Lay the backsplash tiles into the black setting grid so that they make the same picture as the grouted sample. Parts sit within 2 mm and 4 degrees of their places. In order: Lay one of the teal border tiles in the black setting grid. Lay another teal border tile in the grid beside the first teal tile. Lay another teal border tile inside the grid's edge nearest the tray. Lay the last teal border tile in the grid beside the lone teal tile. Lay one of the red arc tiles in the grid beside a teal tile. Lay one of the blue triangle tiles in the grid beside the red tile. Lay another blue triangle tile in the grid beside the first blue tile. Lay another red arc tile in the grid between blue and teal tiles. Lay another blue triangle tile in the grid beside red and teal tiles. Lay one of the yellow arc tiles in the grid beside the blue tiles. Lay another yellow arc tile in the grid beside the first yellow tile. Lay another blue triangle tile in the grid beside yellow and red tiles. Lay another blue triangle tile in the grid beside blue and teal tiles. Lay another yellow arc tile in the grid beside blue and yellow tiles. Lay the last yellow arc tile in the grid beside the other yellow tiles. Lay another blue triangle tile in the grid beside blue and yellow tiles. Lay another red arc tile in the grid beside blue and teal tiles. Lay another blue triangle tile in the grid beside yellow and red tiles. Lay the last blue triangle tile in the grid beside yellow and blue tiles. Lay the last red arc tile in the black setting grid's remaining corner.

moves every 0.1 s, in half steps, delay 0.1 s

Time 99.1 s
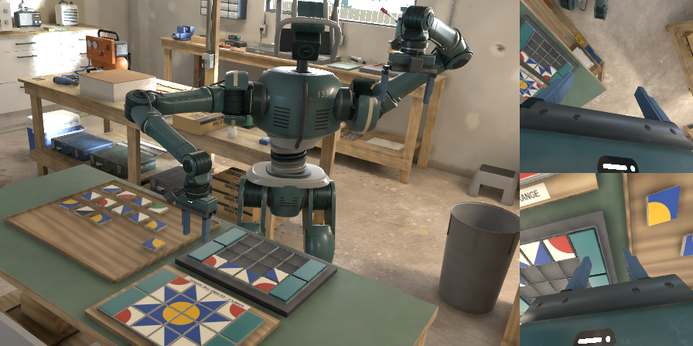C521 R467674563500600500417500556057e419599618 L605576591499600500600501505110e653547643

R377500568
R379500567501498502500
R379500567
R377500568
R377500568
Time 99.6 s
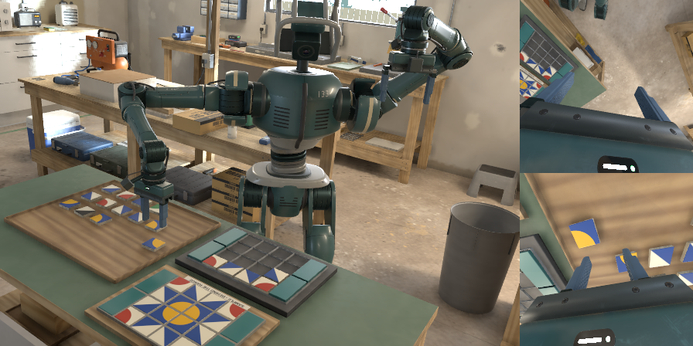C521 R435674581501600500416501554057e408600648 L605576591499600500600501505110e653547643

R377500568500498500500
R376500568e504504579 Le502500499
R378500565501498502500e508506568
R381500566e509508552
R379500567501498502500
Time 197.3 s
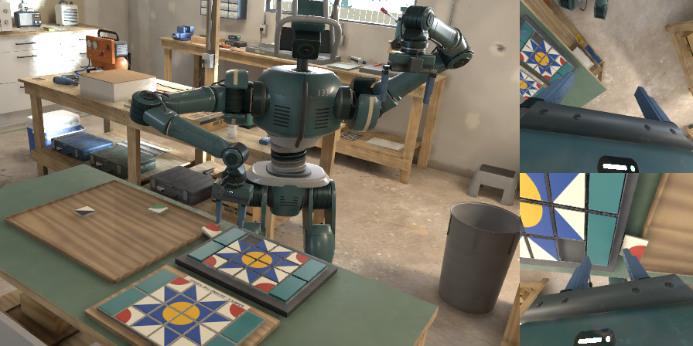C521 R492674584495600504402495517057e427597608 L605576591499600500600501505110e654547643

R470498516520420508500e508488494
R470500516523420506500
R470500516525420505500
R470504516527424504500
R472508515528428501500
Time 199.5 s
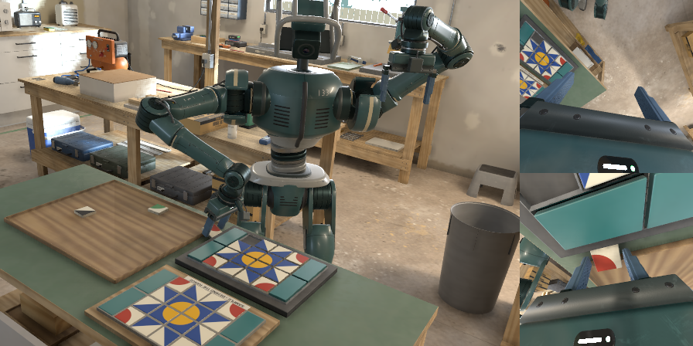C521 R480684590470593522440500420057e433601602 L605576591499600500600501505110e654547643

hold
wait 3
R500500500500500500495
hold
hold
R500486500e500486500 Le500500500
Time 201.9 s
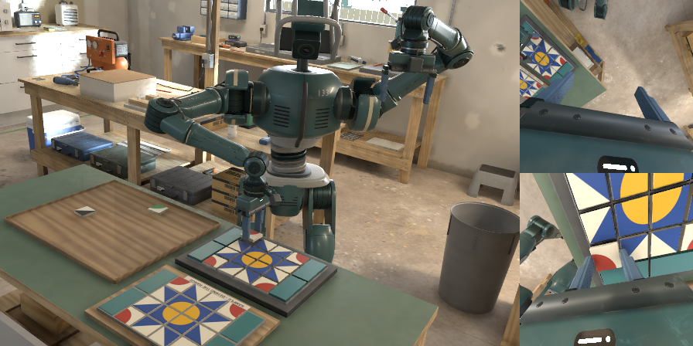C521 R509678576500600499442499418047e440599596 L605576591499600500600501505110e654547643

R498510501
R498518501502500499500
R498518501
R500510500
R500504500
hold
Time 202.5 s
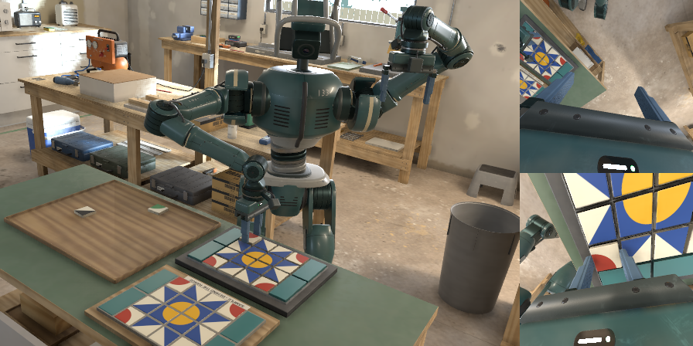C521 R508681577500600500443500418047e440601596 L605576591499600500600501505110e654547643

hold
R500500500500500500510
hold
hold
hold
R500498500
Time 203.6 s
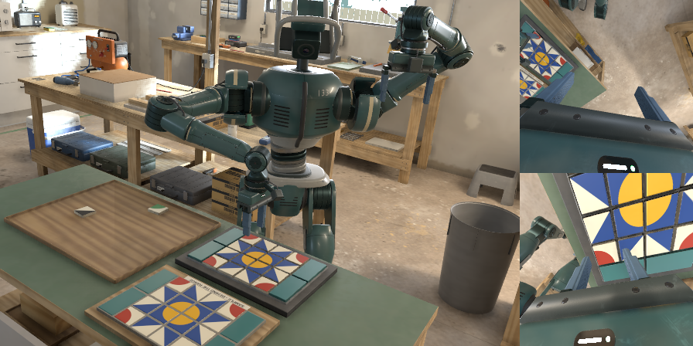C521 R511671574500600500442500418057e440597596 L605576591500600500600500505110e654547643

R555402436
R544422450
R526444468
R511472486
hold
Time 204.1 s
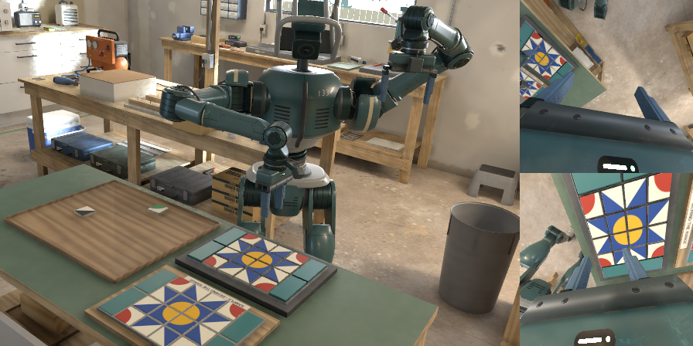C521 R521650562500600500443500418057e451588590 L605576591500600500600500505110e654547643

R500500500
hold
hold
hold
hold
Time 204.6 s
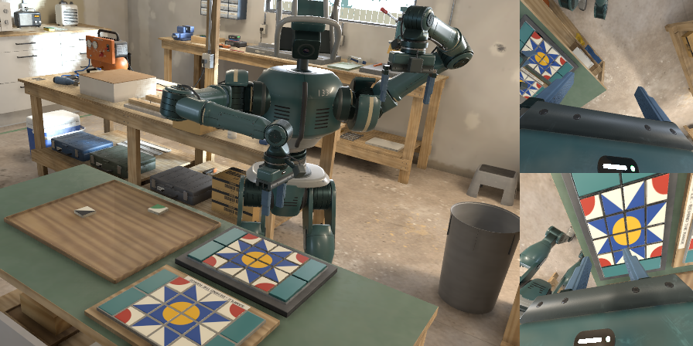C521 R521650562500600500443500418057e452588590 L605576591499600500600501505110e654547643

hold
hold
hold
hold
hold
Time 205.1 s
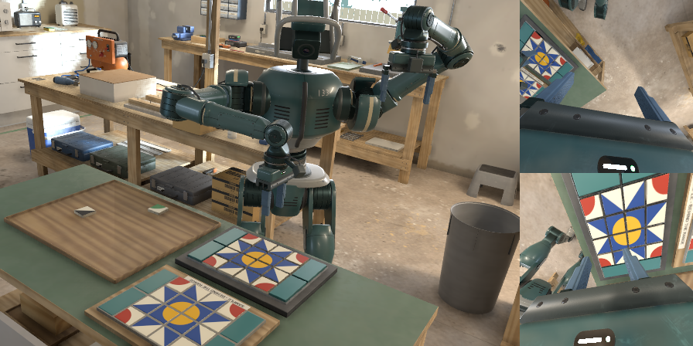C521 R521650562500600500443500418057e452588590 L605576591499600500600501505110e654547643

done
